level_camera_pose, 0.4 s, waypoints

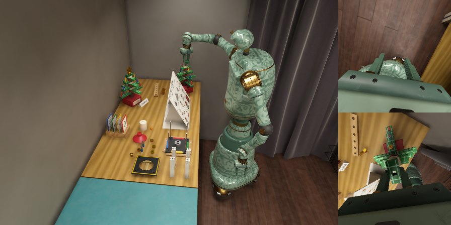R 156 858 2090, 0 100 -1, 88 1 48, 28. L 559 1458 1291, 4 98 -19, -100 5 1, 54. Base. Camera 1954, 0 56 83, 100 0 0
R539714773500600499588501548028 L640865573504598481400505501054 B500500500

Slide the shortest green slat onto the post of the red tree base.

R539720774499600500588501547018
